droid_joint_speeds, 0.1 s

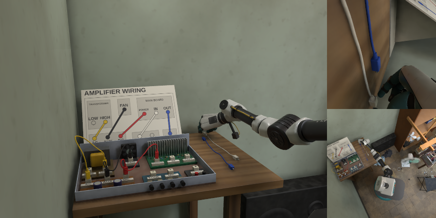R joints 67 43 38 52 -45 -98, 677 -687 20, 48 -64 -60, 80 60 0, 11, tips 15 29 125, 15 65 126, 6 43 74, -10 40 66, -22 39 59. Torso joints 188. Base. Camera 212 558 440, 48 -85 -22, -87 -49 -2

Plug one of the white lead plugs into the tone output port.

[-0.02, -0.01, -0.02, 0.03, 0.03, -0.03, 0.89, 0.000, 0.000, 0.000, 0.000, 0.000, 0.000, 0.000, 0.000, 0.000, 0.000, 0.000, 0.000, 0.000, 0.000, 0.000, 0.000, 0.000, 0.000, 0.00]
